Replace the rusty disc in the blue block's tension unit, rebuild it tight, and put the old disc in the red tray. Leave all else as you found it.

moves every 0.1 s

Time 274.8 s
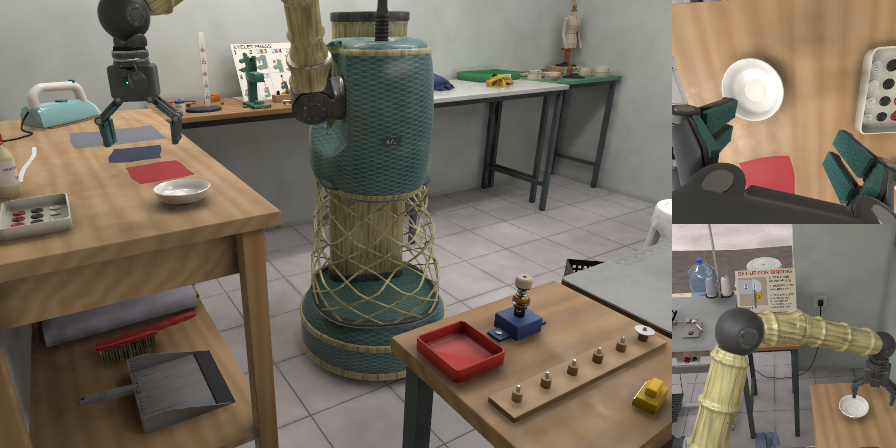C522 R406556493500600500401500484112e473447579

hold
B503500500
B512500500
B524500500
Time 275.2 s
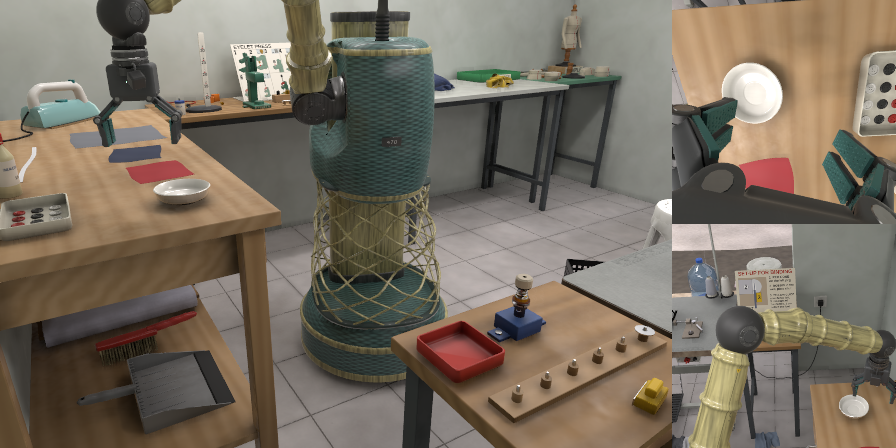C522 R406556490500600500401500484112e473447577

B536500500
B545500500
B553500500
B560500500
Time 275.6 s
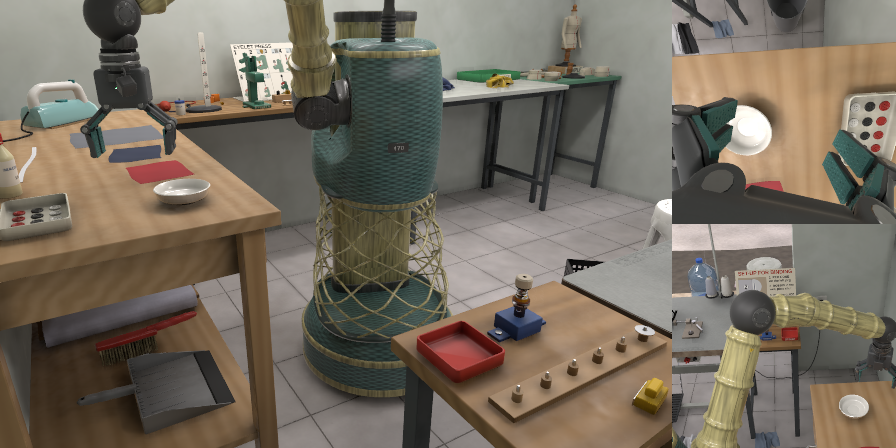C522 R410556469500600500401500484112e476447558

B564500500
B565500500
B564500500
B560500500
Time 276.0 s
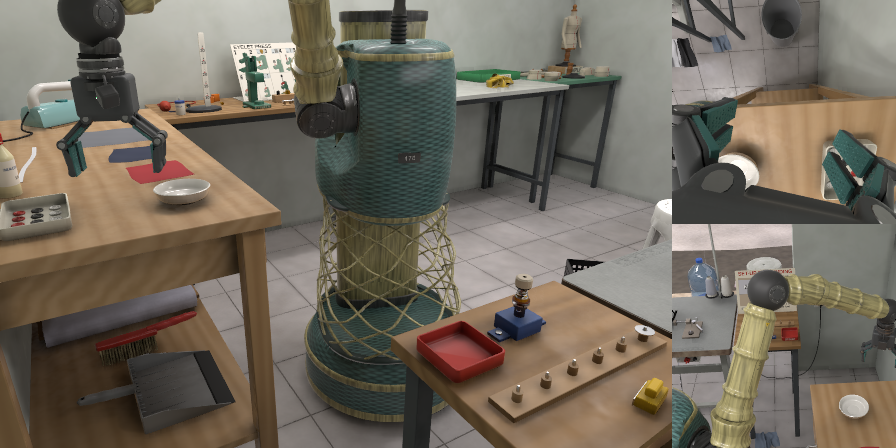C522 R414556441500600500401500484112e480447530

B554500500
R500499501 B546500500
B537500500
B525500500
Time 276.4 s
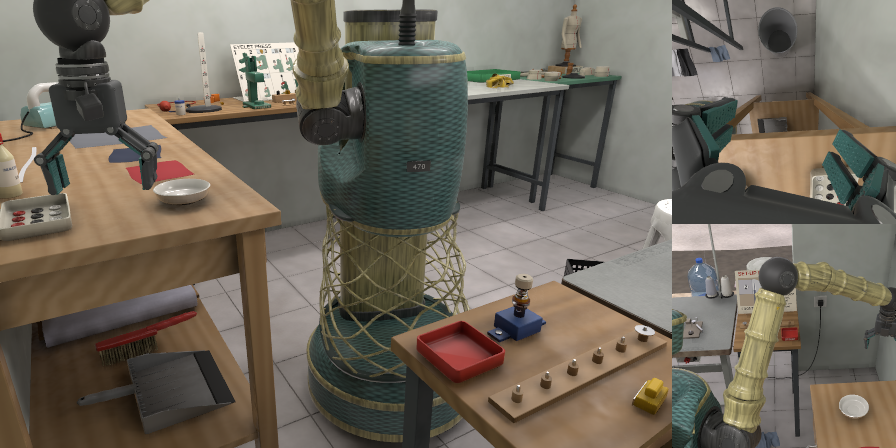C522 R417556423500600500401500484112e484448510

B513500500
hold
hold
hold
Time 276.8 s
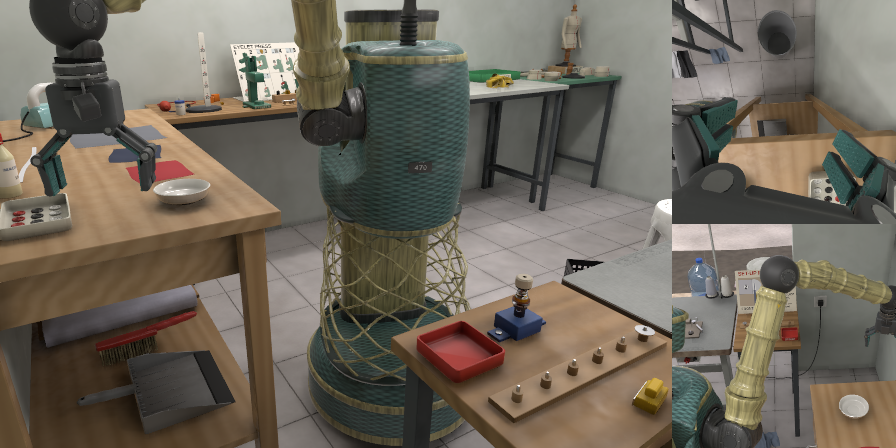C522 R417556421500600500401500484112e484447507

hold
hold
hold
R511499500500499500500
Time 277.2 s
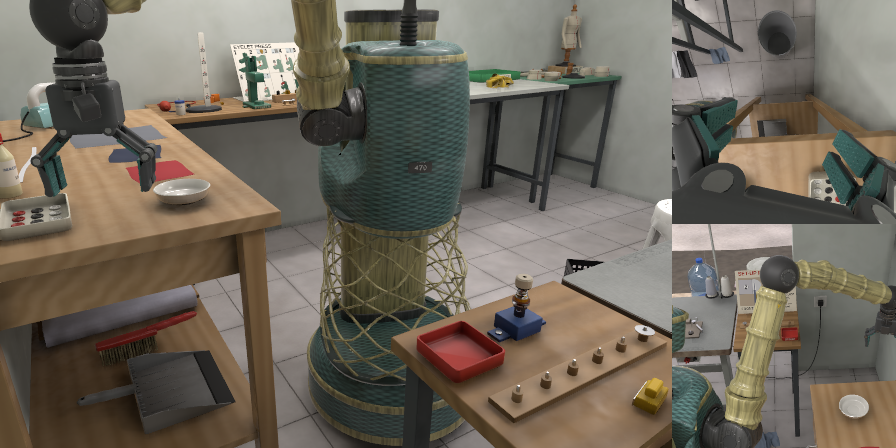C522 R417556421500600500401500484112e484447507

R524498500500498500500
R540496499500497500500
R551495499500496500500
R555495499500496500500e537495511
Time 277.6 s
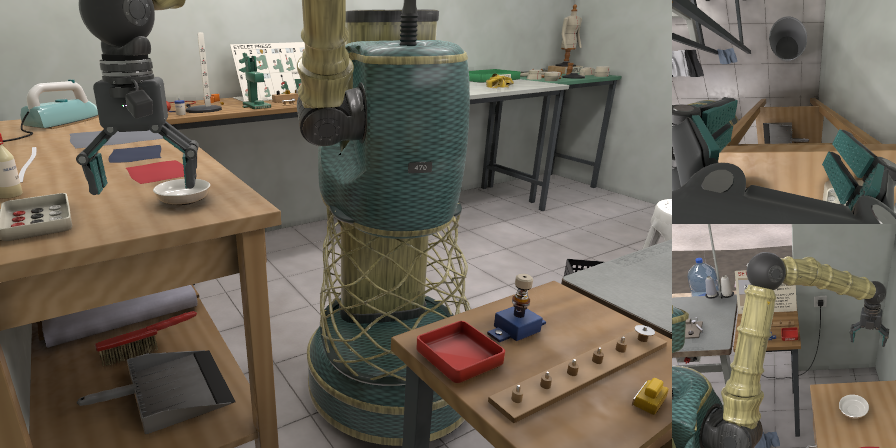C522 R436555421500600500402500479112e493445511

R556495499500497500500
R557496499500496500500
R557496499500496500500
R557495499500496499500e533499512
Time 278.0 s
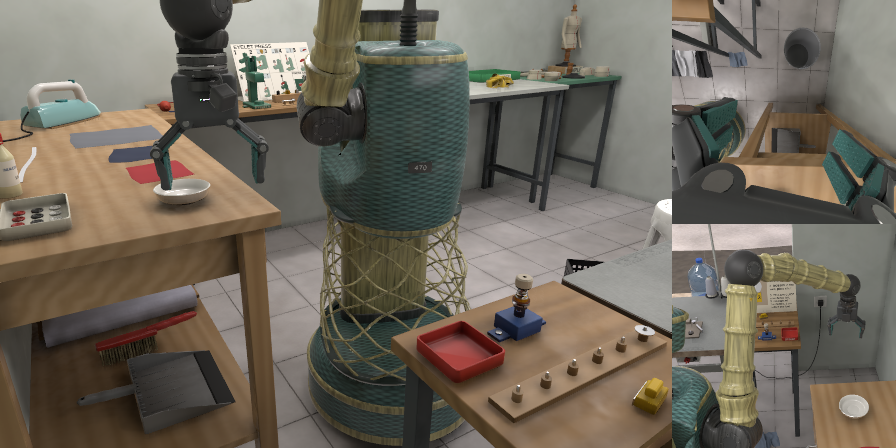C522 R460553421499600500404499474112e509444516

R557495499500496499500e533500512
R557496499500496499500e531501512
R556496499500496499500
R557497499500496499500
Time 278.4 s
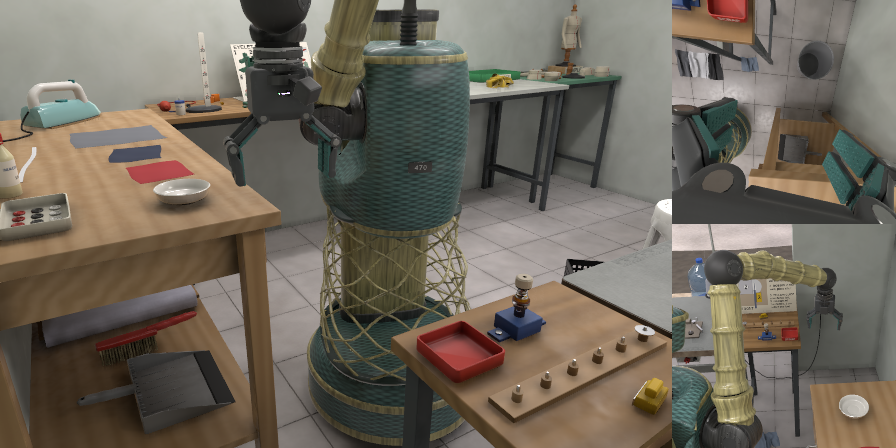C522 R485552420500600500405500468112e524444521

R557497499500496500500e513498514
R557497498500497500500e499494513
R556498498500497499500e495494510
R556498498500496499500e493495508
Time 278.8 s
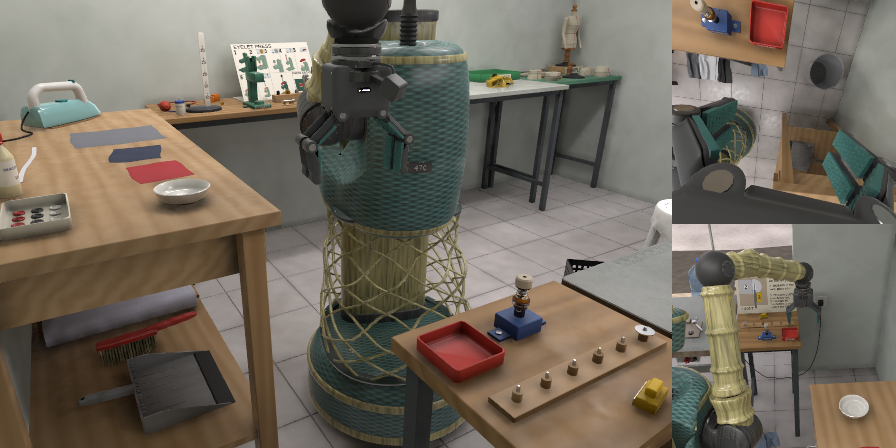C522 R510551420499600500407499463112e528443527

R557499499500496499500e491495504
R557498499500496499500e493497501
R556498499500496499500e493498498
R557500499500496499500e492500494
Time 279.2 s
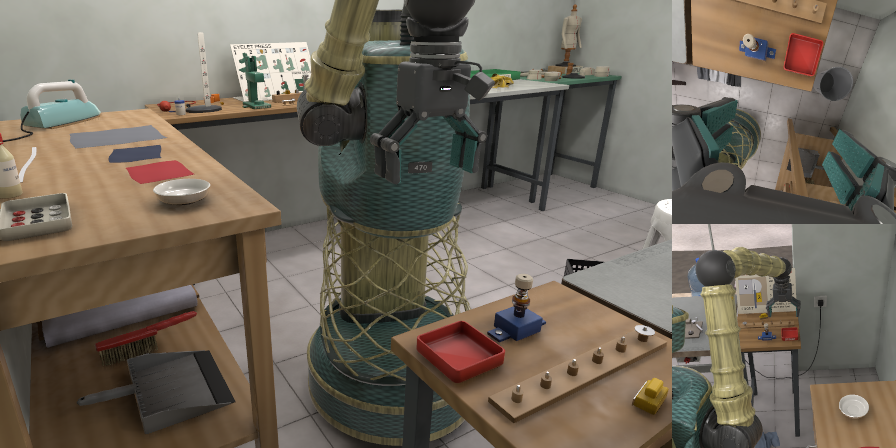C522 R535551419499600500410499457112e526442528

R557500498500496499500e493502491
R555501498500496499500e493504488
R552501498500496499500e493504486
R540501499e493504487
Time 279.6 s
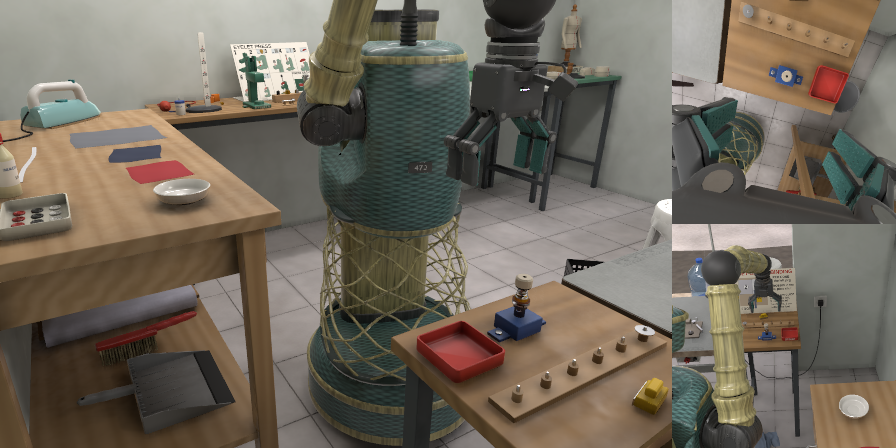C522 R558551419499600500412499452112e524444523

R527500499500498499500e497503491
R513501499
R505502500
hold
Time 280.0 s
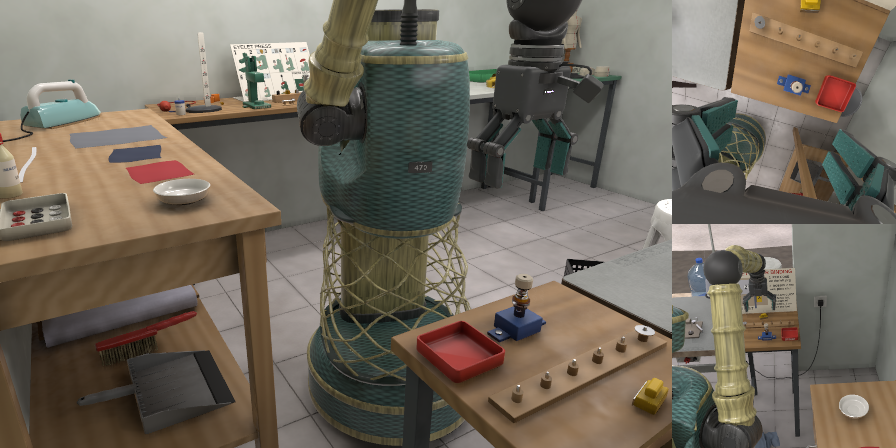C522 R563552419499600500413499451112e524445521

R499500500
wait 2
R500500500
hold
R500500500500502500460
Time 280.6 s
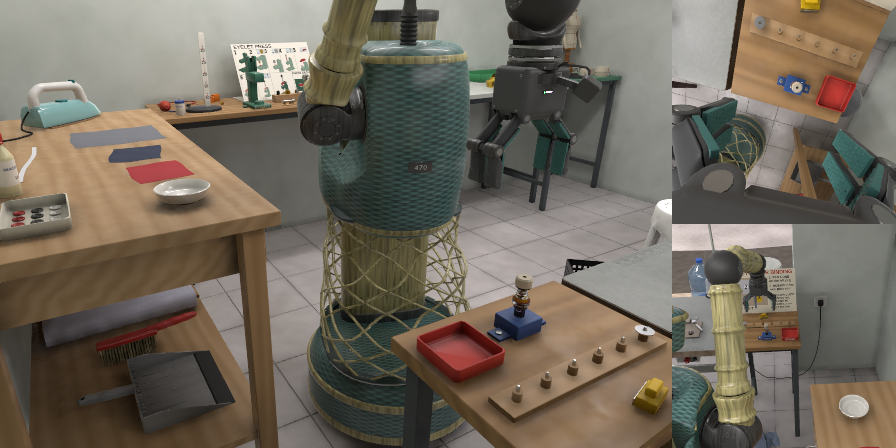C522 R563552419500600500413500451112e524445521

R500502499500513500460e500501499
R501504497500525500460e504503498
R501506495500535500463
R502507494500541500500e526507503
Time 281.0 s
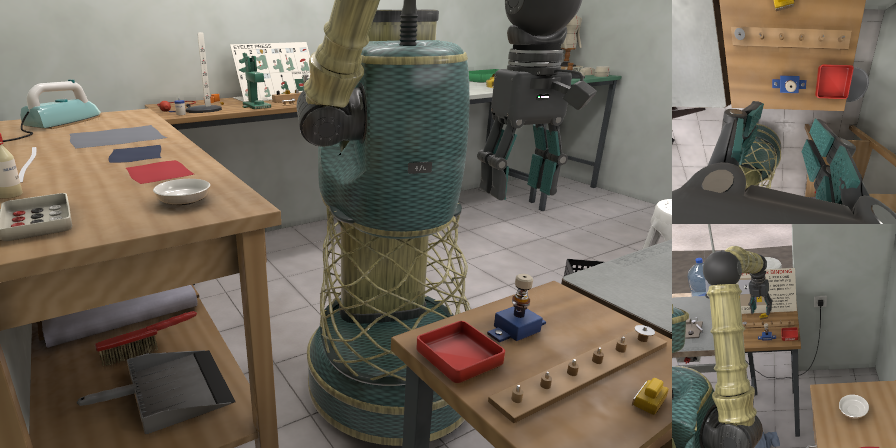C522 R563554417500600500401500483054e528446521

R503508494500543500500e517507498
R501511492500543500500e506506492
R500514490500544500500e501507488
R502515490499544500500e500507487
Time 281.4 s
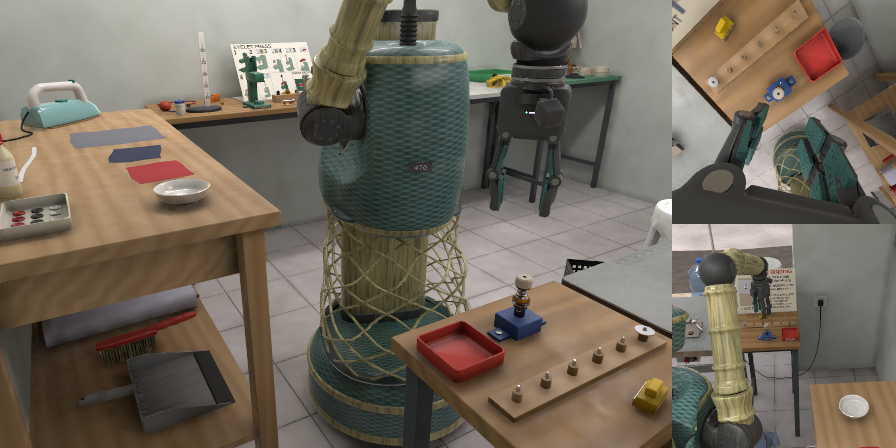C522 R564558414500600500412500547050e532449518

R503515490499544500500e500508486
R502516490500544500500e500508486
R501517490500544500500e501509486
R501517491500544500500e502509487
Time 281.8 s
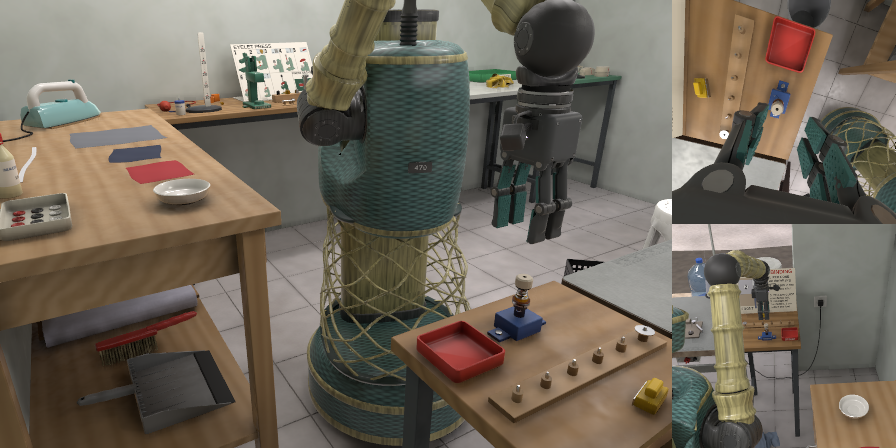C522 R565566409500600500459500591050e533453511

R501517493500544500500e501508488
R501517494500544500500e500507489
R501515496499544500500e500506491
R501513498499544500500e499504493
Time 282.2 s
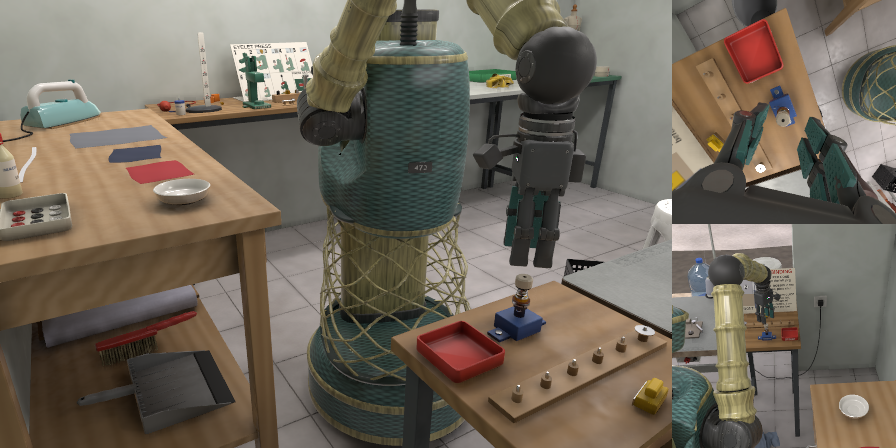C522 R565573406500600500525500597050e533456506

R501511499500544500500e499504494
R500509499500543500500e499503495
R500507500500538500500e501502498
R500505501499532500500e503501500
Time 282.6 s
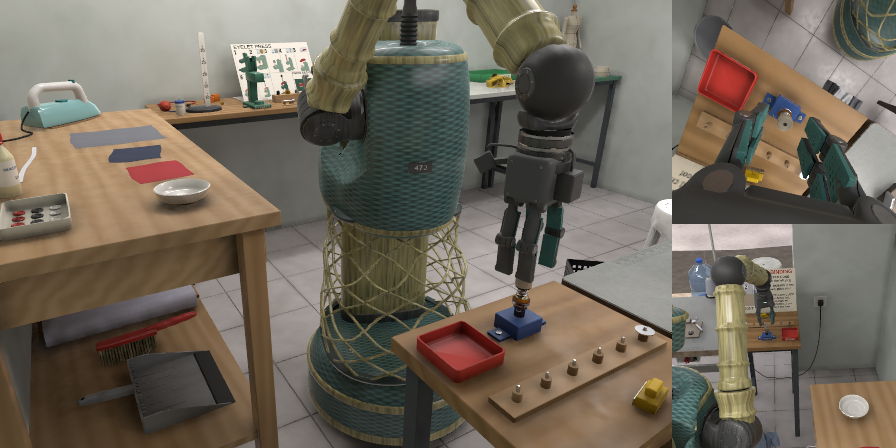C522 R565577406500600501577500564050e533458504

R500504501500520500500e502501500
R500503500
R500502500
hold
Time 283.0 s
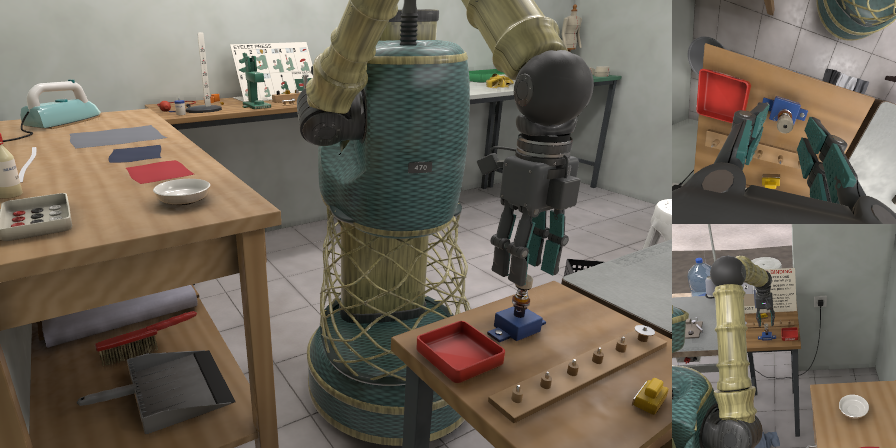C522 R565578406500600501587500549050e534458504

R500500501
hold
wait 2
R501505501500500500488
R502510501
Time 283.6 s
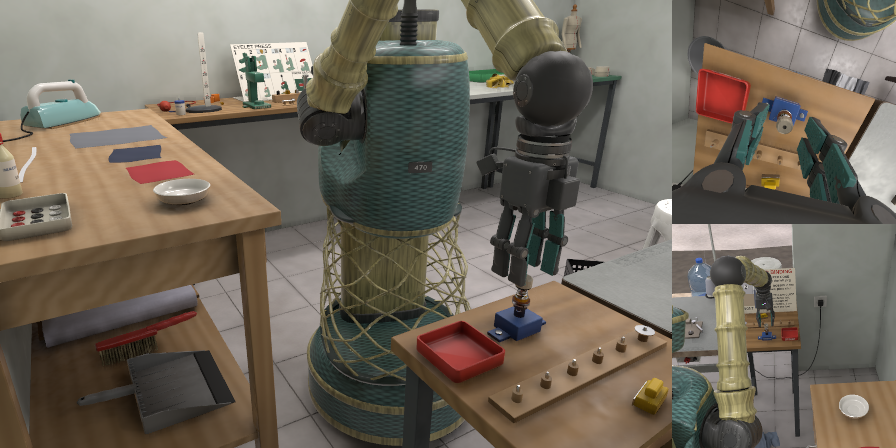C522 R565579406500600501587500550047e534459504

R502511501
R500508500
hold
R500501500
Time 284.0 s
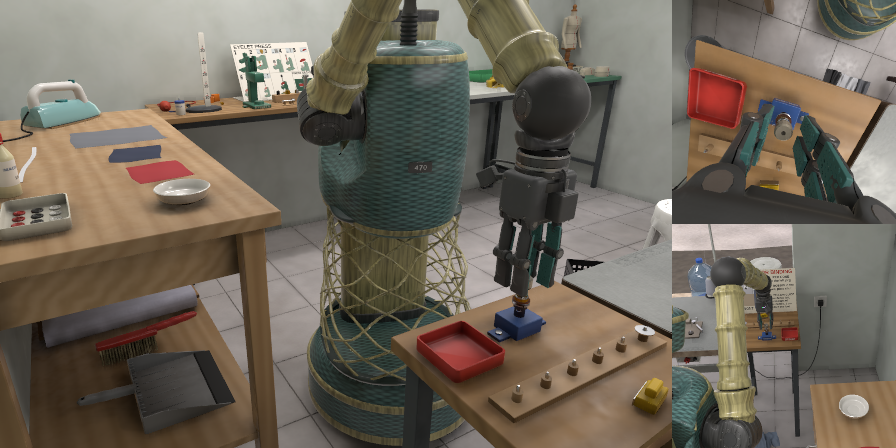C522 R565583407500600501587500550038e535460502

R501500500499500500472
hold
R500499500500500500500
hold
